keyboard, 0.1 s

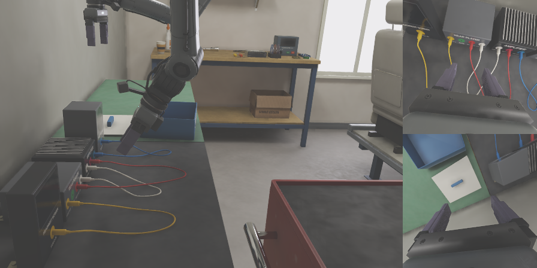R -394 136 1404, 0 100 0, -20 0 -98, 94. L -187 344 868, -55 84 -4, -8 0 100, 60. Base. Camera 511, 1 33 94, 100 -4 0

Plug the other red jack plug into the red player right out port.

esc
